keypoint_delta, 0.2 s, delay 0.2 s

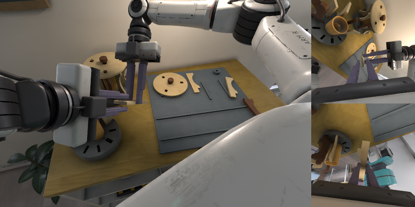R -65 325 287, -9 68 -73, 94 -17 -28, 21. L -88 287 243, 31 71 63, 9 -68 72, 23. Base. Head -32 50. Camera 534, 0 77 64, 100 0 0

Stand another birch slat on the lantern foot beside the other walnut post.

R500500500520496494480503506 L505512509499499501499499501 B500500500
